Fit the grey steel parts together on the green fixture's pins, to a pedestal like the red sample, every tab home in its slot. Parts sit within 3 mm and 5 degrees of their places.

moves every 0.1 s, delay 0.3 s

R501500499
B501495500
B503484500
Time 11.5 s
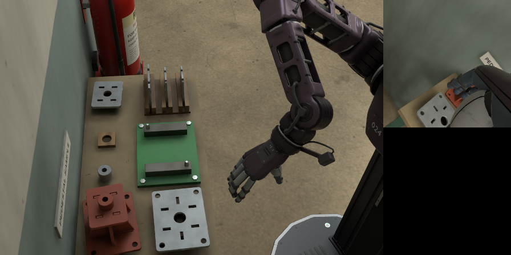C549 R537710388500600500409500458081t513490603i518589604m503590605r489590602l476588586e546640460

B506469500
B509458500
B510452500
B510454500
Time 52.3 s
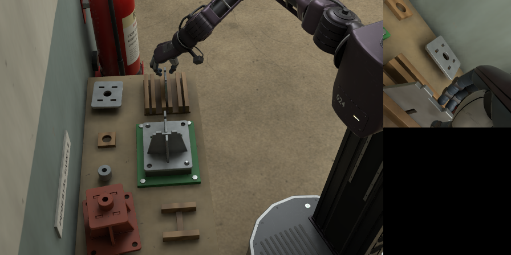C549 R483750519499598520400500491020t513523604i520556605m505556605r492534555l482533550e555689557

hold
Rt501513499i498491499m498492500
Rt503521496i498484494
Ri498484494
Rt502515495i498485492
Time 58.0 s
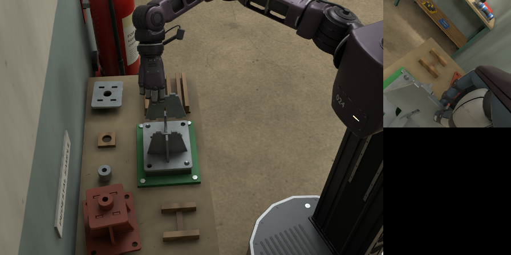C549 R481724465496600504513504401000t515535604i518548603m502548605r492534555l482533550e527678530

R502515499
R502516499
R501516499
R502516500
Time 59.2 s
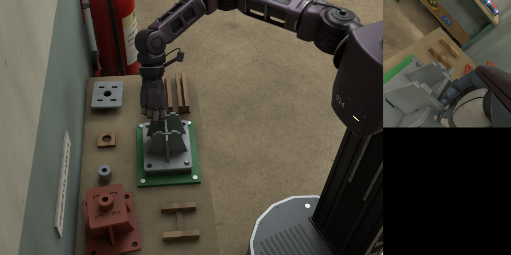C549 R481742465496600504513504401000t515535604i518548603m502548605r492534555l482533550e526685529

hold
R502500500t501517492i499487493m501500500
Rt500506498i499495498m501500500
Rt500499500i499501500m500501500
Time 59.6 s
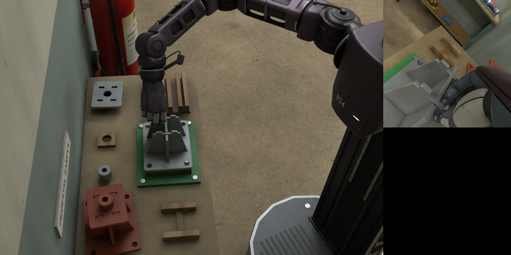C549 R481743465496600504513504401000t515535604i518548603m502548605r492534555l482533550e526685529

Rt500497500i500503500m499502500
Rt500495500i500505500m499505500
R501500499t499490500i501509501m500506500
Ri501511502m502504500
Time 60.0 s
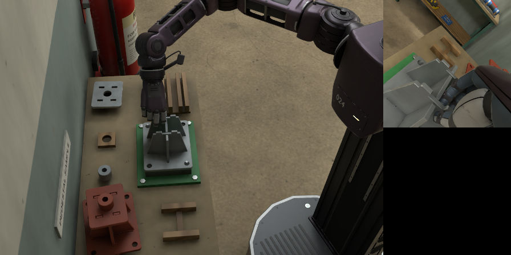C549 R481743465496600504513504401004t515533604i518549603m503550605r492534555l482533550e526685529

R501499499500500501500t498492500m502504500
R500492499t499488500i500513501m502511500
R499485499i500513500
R497477500500502500500i500507500
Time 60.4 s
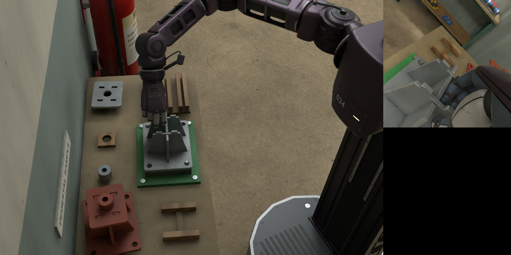C549 R481744465496600504513504401021t514524604i519559605m503555605r492534555l482533550e526685529

R495474502500504500500i500499500
R491480509499509501500i500494500
R485491514498515502500
R482497518497520502500
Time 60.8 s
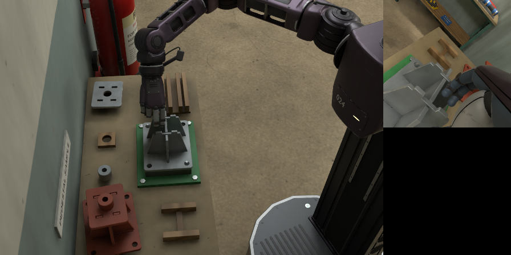C549 R480737466495600504511504401042t513514604i520571605m505566605r492534555l482533550e526683529

R481499518497520502500
R481500518497520502500
R481501518497520502500e507498509
R481502518497520502500
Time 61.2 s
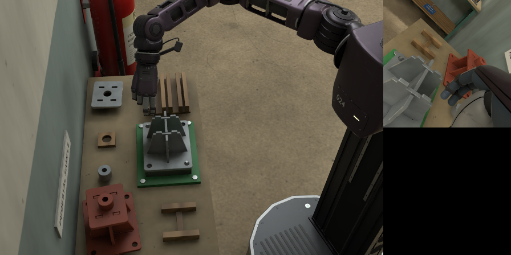C549 R473734472494600502489501401040t513513604i520566605m505566605r492534555l482533550e529683534

R481503518497520502500
R481505518497520503500
R482506518497520503500
R482507518497520502500
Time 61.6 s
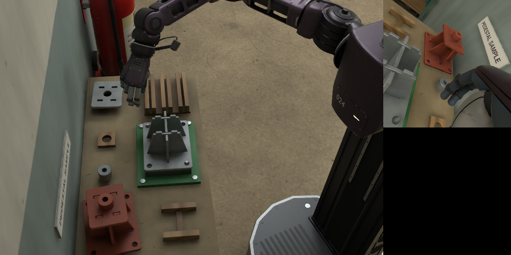C549 R465734479492600499462496407040t513513604i520566605m505566605r492534555l482533550e531683537

R482509518497520502500
R481509517497519502500
R481510517497519503500
R481510517497520503500
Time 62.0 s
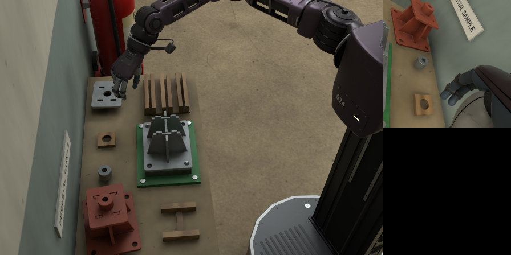C549 R457737487489599498438491422040t513513604i520566605m505566605r492534555l482533550e532684538

R482510518497520502500
R482511518497520502500e496500494
R481512518497520502500e493500491
R481514517497520503500
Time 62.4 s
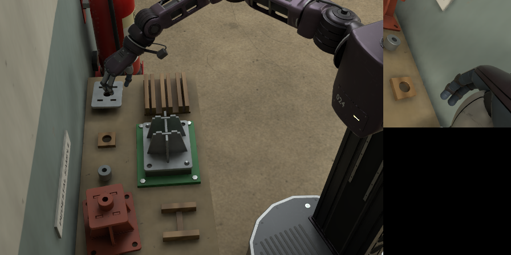C549 R449741494485599497420486442040t513513604i520566605m505566605r492534555l482533550e532685538

R481516518498520502500
R482519517498520502500
R482522517497520502500
R485520514497516502500
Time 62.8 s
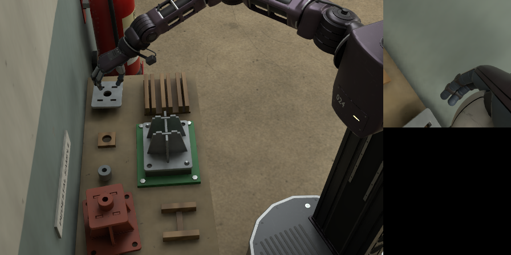C549 R441747502481598497407482467040t513513604i520566605m505566605r492534555l482533550e529686534

R489516510498512502500
R495509505499507501500
hold
hold
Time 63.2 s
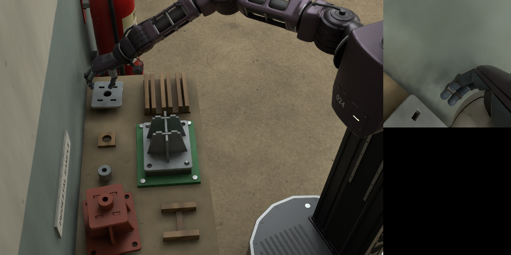C549 R434755509479598498403479491040t513513604i520566605m505566605r492534555l482533550e525691528

hold
hold
hold
R502498500
hold
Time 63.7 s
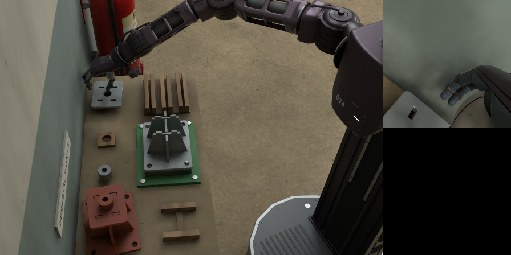C549 R433757510479598499402478495040t513513604i520566605m505566605r492534555l482533550e524692527

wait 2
R500505500
R499511500
R498515500
R498515499
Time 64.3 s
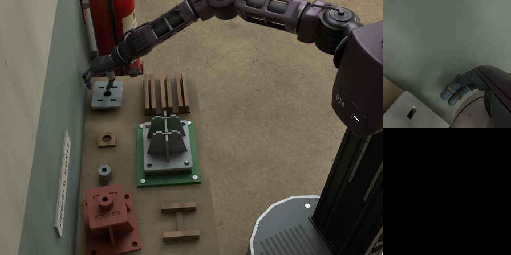C549 R433758510479598499402478495040t513513604i520566605m505566605r492534555l482533550e524692527

R498513499
R499511499
R500507499
hold
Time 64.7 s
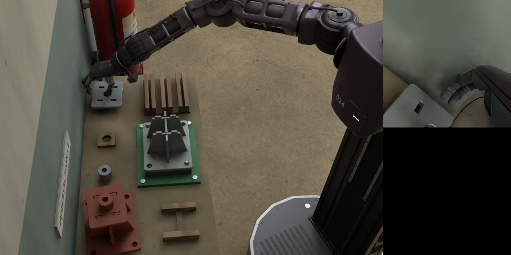C549 R431764510479598499402479495040t513513604i520566605m505566605r492534555l482533550e523696523

hold
R502499499501500500500
hold
hold
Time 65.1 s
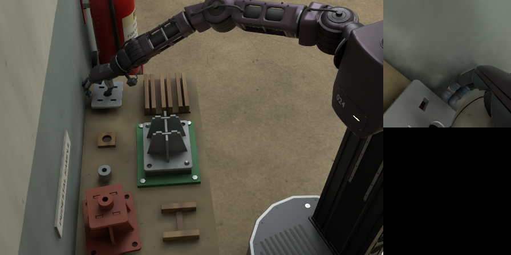C549 R431766510478598499403478495040t513513604i520566605m505565605r492534555l482533550e522698521

Rm501501500
Rt500505500i500495500m500495500
hold
Ri500495500m500495500
Rt500504500i500495500m500495500
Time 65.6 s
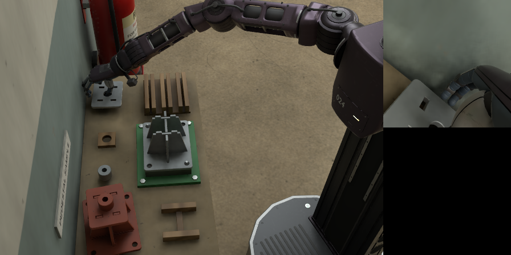C549 R431766510478598499402478495038t513514604i520565605m505565605r492534555l482533550e522698521

Rt500499500i500495500m500495500
Rt500509498i500496499m500496498r500500499l500500499
Rt501521494i499491497m500491496r500500497l500500498
Rt503530489i499488496m500488495l501500498
R502494500t503528490i499487496l501500498
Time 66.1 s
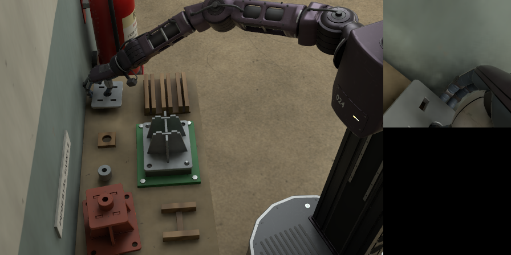C549 R431766510478598499402478495030t513517604i520559606m505559605r492534555l482533550e522698521

R502486499t503528490i498486496m499487495r500500498l501500498
R506475495r500500498
R513465488t503529490m499487496r500500498l500500498
R521458481
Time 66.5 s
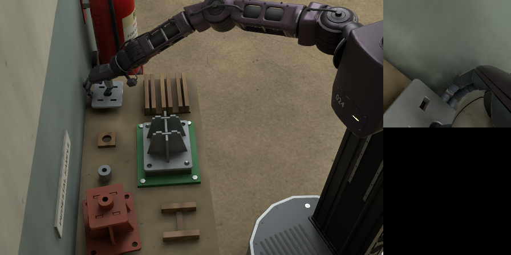C549 R431765510479598500402479495027t513519604i520558605m506558604r492534552l483533548e523697522

R526458475500499499500t503530489i499487497m500489496r500500498l500500498
R529461471
R529463470
R529464469499499498500t502530489m499488496r500501498l500501498
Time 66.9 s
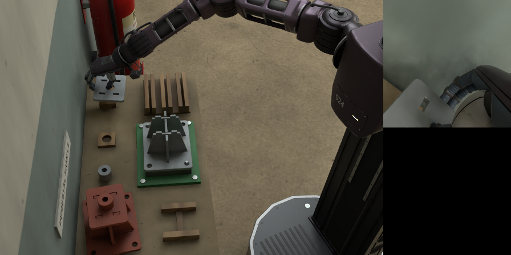C549 R437750504478598500403478495027t513519604i519558605m505558605r492534550l482533546e527688531

R530465469
R533470466500498498500
R535476464
R537484461i499487496r499501499l500501500e497492495
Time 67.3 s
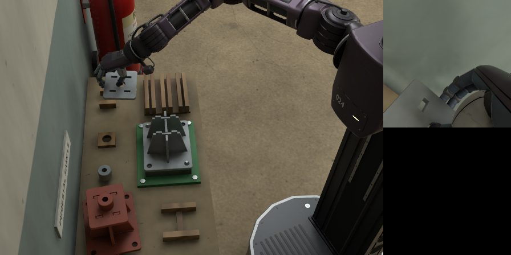C549 R448737492479598499402479494027t513519604i519558605m505558605r492534548l482534543e531684537

R539491459500499498500e495494493
R539496459500498498500e493494490
R539498460500498498500e491495487
R536501463e489498483
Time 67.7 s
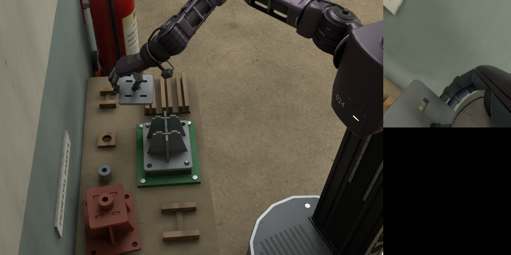C549 R461730477479598499402479493027t513519604i520558605m505558605r491535547l482535543e530681536

R530505469500499498500e490498484
R522509478
R515509485
R509506492
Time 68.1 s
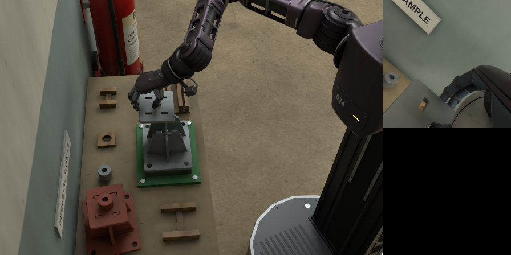C549 R475731462481598498402481491027t513519604i520558605m505558605r491535547l482535543e526680529

R505502496500499499500
hold
hold
hold
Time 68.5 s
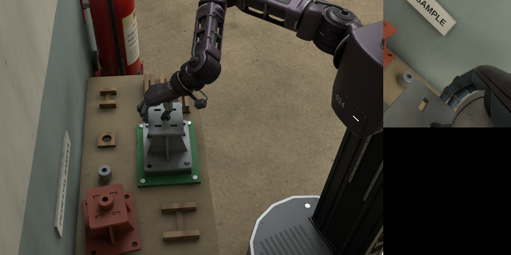C549 R478735458482598498402481490027t513519604i520558605m505558605r491535547l482535543e524681526

R501500499500500498500
R501504499
R501505499501500498500
R501505500
R501504500
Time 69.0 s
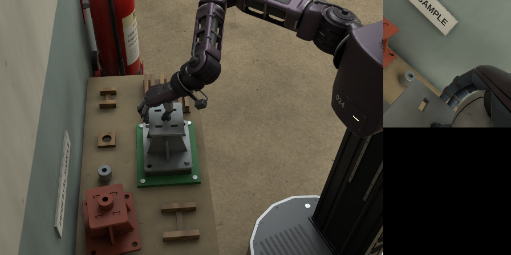C549 R479736458483599498402483490027t513519604i520558605m505558605r491535547l482535543e524681526

R502505500
R502504499
R502504499
hold
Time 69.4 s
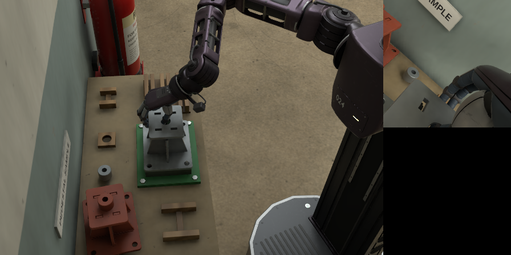C549 R478739458484599499402484490027t513519604i520558605m505558605r491535547l482535543e524682525

hold
hold
Rt501516496i499493498m500494498
R502497500t500499500i500499500m500499500
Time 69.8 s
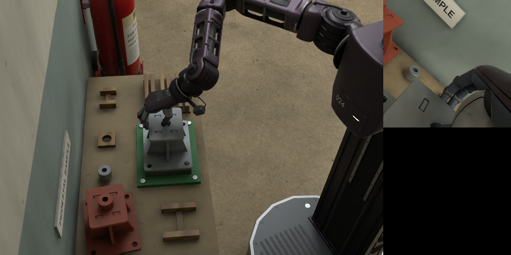C549 R478740458484599499402484490027t513519604i520558605m505558605r491535547l482535543e523683525

R502495500t500498500i500502500m500502500
R502494500t500496500i500504500m500504500
R503493499t500496500i500505500m500504500
R503493499i500503500
Ri500501500m500501500
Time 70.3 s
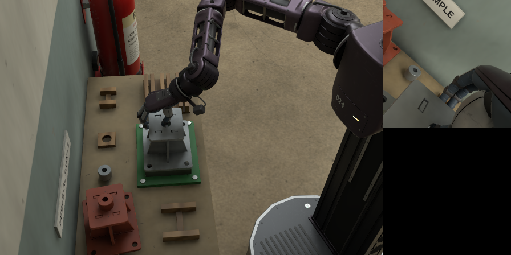C549 R478740458484599499402484490031t513516605i520560605m505560605r491535547l482535543e524683525

Rt500498499i500499500
Rr500498502l500499503
Rt500501500i500499500r500499505
Rt500502500i500501500r500499504l501498503
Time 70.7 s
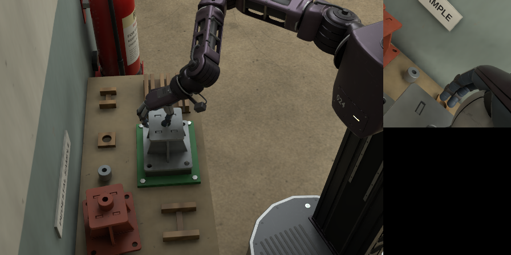C549 R479738458484599499402484490037t513513605i520563605m505563605r491535547l482535543e524682525

R501495499t500500501i500503500m500503500l501499503
R501486499r500500502
R491484493500497499500l501499502
R474491483501493498500i500501500r500500502l500500501e493491484
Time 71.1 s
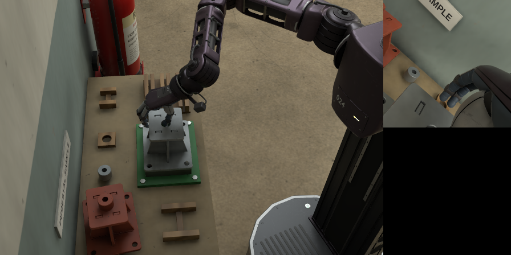C549 R479738458484599499402484490036t513514604i520563605m505563605r491534551l482533546e524682526

R460504474501490497500r500500502l500500502
R454515470501488496500
R455524471501488496500r500500502
R458529474501489497500
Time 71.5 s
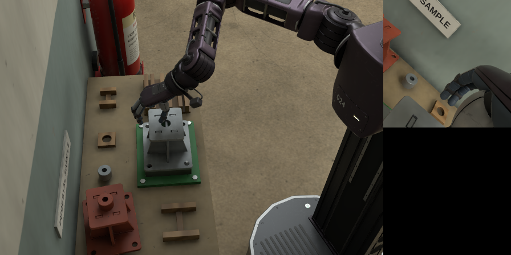C549 R472734454487599498402486484040t513513605i520565605m505566605r491534553l482533549e521679520

R465532478501491498500
R472533482500493498500
R479531486500494499500e496519468
R486524490500496499500
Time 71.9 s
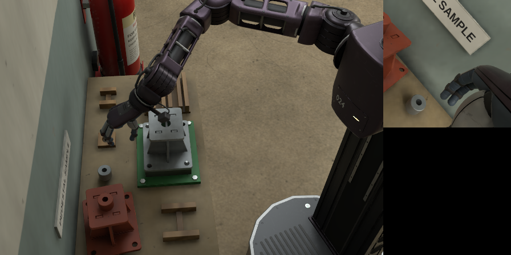C549 R454744443493600498405493468040t513513605i520565605m505566605r491534555l482533550e516685504

R493515494500498500500
R498507498
hold
hold
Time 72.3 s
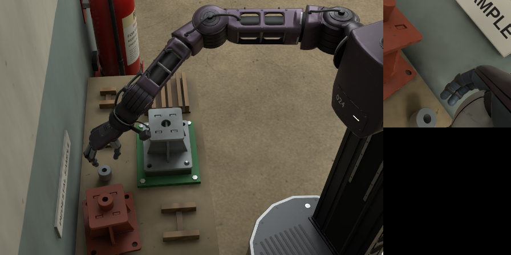C549 R446755438496600498408496462040t513513605i520565605m505566605r491534556l482533550e514692493

hold
R500505500t500495499i500505500m500505500
R500510501
R500513501t500496500
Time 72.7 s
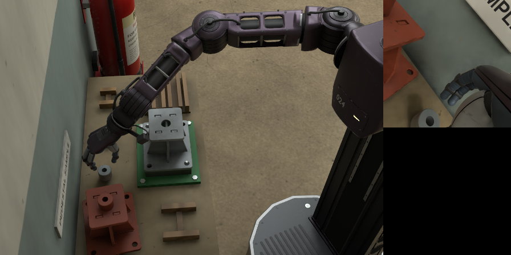C549 R445756438495600498408495462040t513513605i520565605m505566605r491534556l482533550e515692493

R501512500
R501512499
R501512499
R501511499
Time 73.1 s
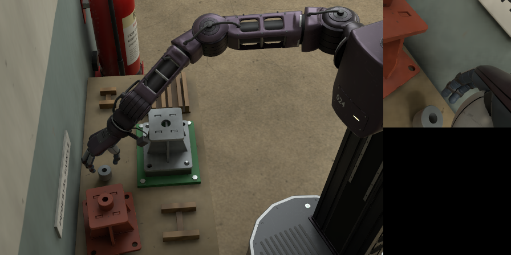C549 R445760438496600498408495462050t513508604i520570605m505570605r491534556l482533550e515695492

R501510500
R501506500
hold
hold
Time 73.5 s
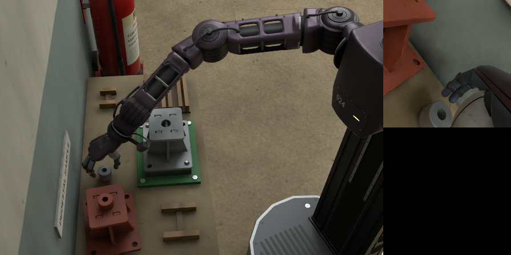C549 R445765438496600498408495462050t513508605i520570605m505570605r491534556l482533550e515698490

hold
Rt500505500i500495500m500495500
hold
Rt500505500i500495500m500495500
Rt500504500i500495500m500495500
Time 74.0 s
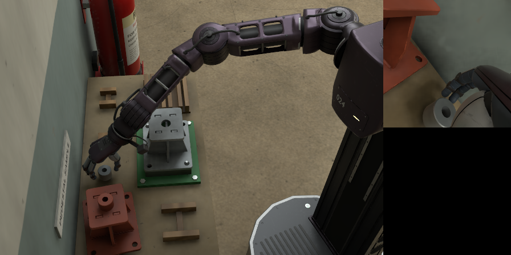C549 R445766438495600498408495462048t513509605i520569605m505570605r491534556l482533550e515699490

Rt500504500i500495500m500495500
Rt500504500i500495500m500495500
Rt500504500i500495500m500495500
Rt500505500i500495500m500495500
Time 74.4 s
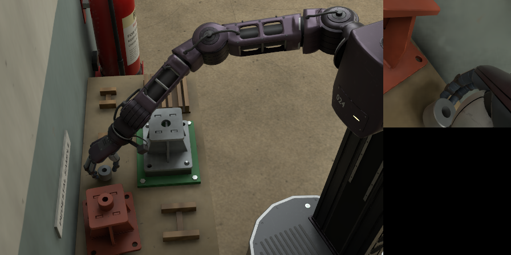C549 R445766438495600498408495462036t513514605i520562605m505563605r491534556l482533550e515699490

Rt500504499i500499500m500499500
Rt501512497i499497499m500497498r500500498l500500498
Rt501519495i499494498m500493497l501500498
Ri499492498m500492497r500500497
R502494499t501518496i499490498m500490497l501501498
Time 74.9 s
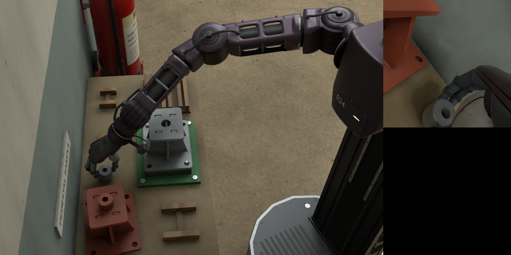C549 R445766438495600498408495462031t513517605i520560605m505560605r491534555l482533550e515699490

R502486499t501517496r500500498
R505474501r500500498l500500498
R510463505r500500498l500500498
R517456509
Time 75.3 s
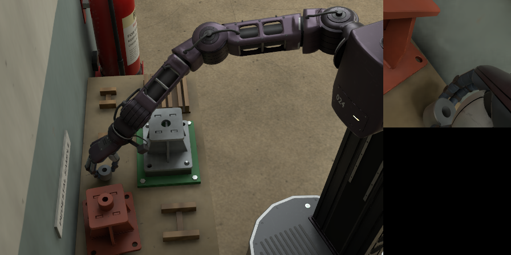C549 R445764438496600498408495462029t513518604i520559605m505560605r492534552l482533547e515698491

R523454511r500500498l500501498
R526453512e506468533
R527453513e508469532
R529456514r500501498l500501498e510473531
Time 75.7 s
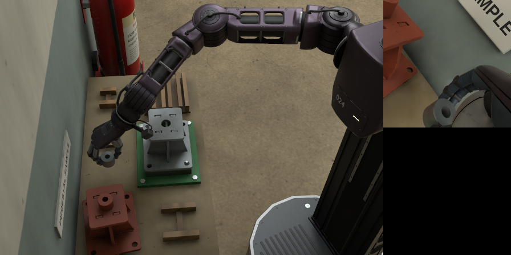C549 R450749441495600498408495462029t513518604i520559605m505559605r492534550l482534545e515688502

R534460516e512478532
R539468519500500500500
R545479522
R547491523r500501500
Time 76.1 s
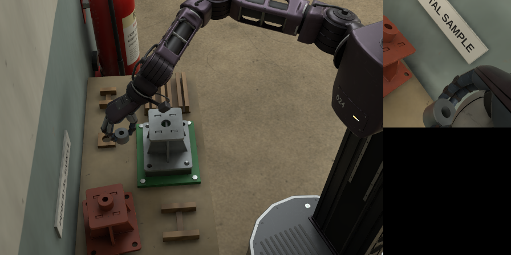C549 R462732447495600498408494462029t513518604i520559605m505559605r492534548l482535543e519677515

R544500522
R535507517
R524510511
R514510505
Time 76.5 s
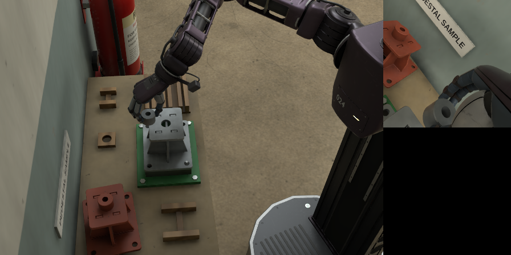C549 R479727455494600498408494462029t513518604i520559605m505559605r492535547l482535543e526676529

R507505502500500500500
R502501500
hold
R501499499
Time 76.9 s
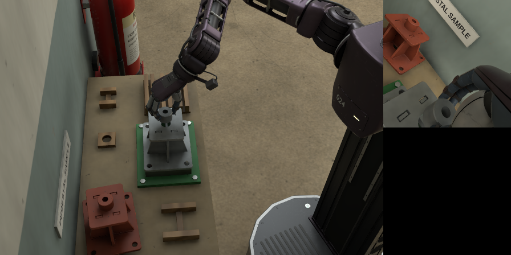C549 R486730459494600498408494462029t513518604i520559605m505559605r492535547l482535543e529678533

hold
R501502499
R501505499
R501506499t502518496m500492498r500501499
R501506499
R501506499
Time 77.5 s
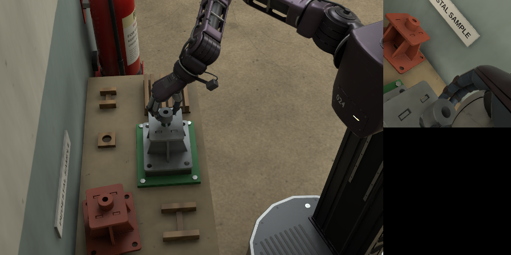C549 R486731459494600498408494462029t513518604i520559605m505559605r492535547l482535543e529679533

R501505499e500499500
R500504499
R500503499
R501502499
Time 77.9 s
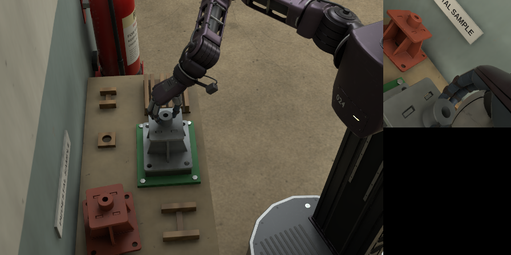C549 R486734458494600497408494462029t513518605i520559605m505560605r492536547l482535542e529680533

hold
hold
R501499499
R502498499
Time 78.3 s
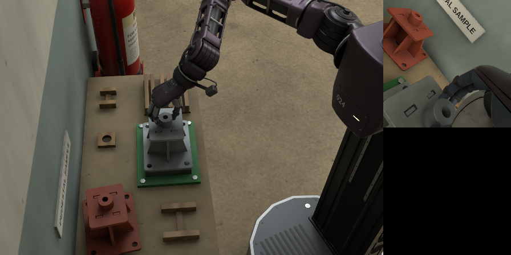C549 R486735458494600498408494462029t513518605i520559605m505560605r492536547l482535542e528680533

R502499499
R502501499
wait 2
R501501499t502514497i499493498m500493498
Rt501505499i500498499m500498499
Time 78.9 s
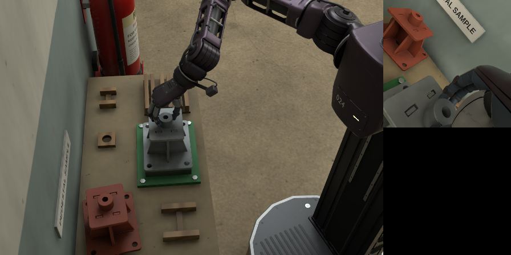C549 R486735458494600497408494462030t513518605i520559605m505560605r492536547l482535542e528680533

Rt500499500i500501500m500501500
Rt500497500i500503500m500503500
Rt500495500i500505500m500505500
Rt500489500i500511500m500511500r500499504l500499503
Rt500492500i500509500m500508500r500499503
Rt500496500i500505500r500498506l501498505
Rr500500503l500499502
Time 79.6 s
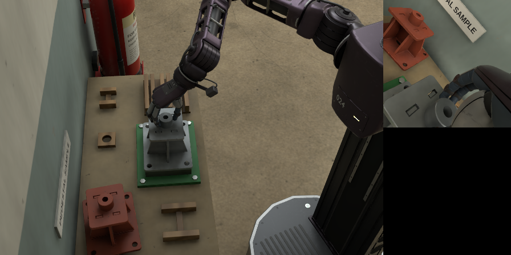C549 R486736458494600498408494462042t513512605i520566605m505566605r492536547l482535543e528680533

Rr500500503
Rr500500502l500500501
hold
Rr500500502
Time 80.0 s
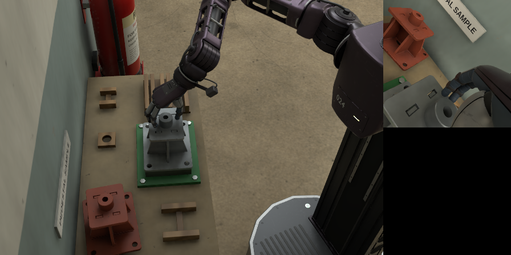C549 R486735458494600497408494462051t513508605i520571605m505571605r492535553l482533547e528680533

Rr500500501l500500501
Rl500500501
Rr500499501l501500502
R501496499
R501488499
R503479500
R506472500
R515470501
